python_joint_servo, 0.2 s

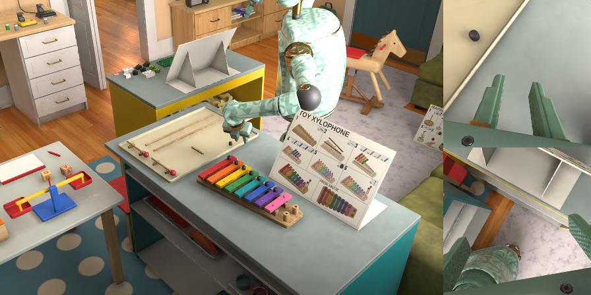R joints 58 127 -18 137 -84 85 -175, 326 -363 382, 41 -2 -91, -2 -100 1, 110. L joints 86 98 -96 114 -92 88 -127, 311 427 97, -15 -47 -87, -95 31 -1, 29. Torso joints 285. Base. Camera 258 2058 1127, 7 -83 -55, -100 -8 0
right.servo_j([1.004, 2.225, -0.322, 2.400, -1.468, 1.484, -3.050])
right.gripper.move(0.110)
left.servo_j([1.495, 1.714, -1.680, 1.983, -1.608, 1.529, -2.216])
left.gripper.move(0.029)
torso.move(0.285)
base.move(0.000, 0.000, 0.000)

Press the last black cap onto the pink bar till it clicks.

right.servo_j([1.009, 2.227, -0.326, 2.399, -1.467, 1.485, -3.050])
left.servo_j([1.485, 1.561, -1.656, 1.995, -1.653, 1.549, -2.194])
